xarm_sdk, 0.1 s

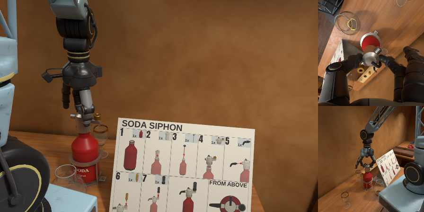R 459 85 257, 1 0 -100, 68 73 0, 41, tips 0 -34 175, 30 97 175, 0 31 177, -30 95 176. Camera -153 -309 632, 88 22 -43, 27 -96 7
arm.set_servo_cartesian([459.4, 85.3, 256.5, 179.7, 0.3, 136.8])
arm.set_gripper_position(229)
arm.move_thumb(0.0, -33.7, 175.4)
arm.move_index(30.3, 97.1, 175.2)
arm.move_middle(0.0, 30.5, 177.5)
arm.move_ring(-30.3, 94.6, 176.2)

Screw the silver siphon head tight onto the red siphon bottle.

arm.set_servo_cartesian([459.5, 85.4, 257.9, 179.8, 0.4, 135.8])
arm.set_gripper_position(162)
arm.move_thumb(0.0, -34.6, 175.4)
arm.move_index(30.3, 99.7, 174.3)
arm.move_middle(0.0, 31.1, 178.0)
arm.move_ring(-30.3, 94.1, 176.0)
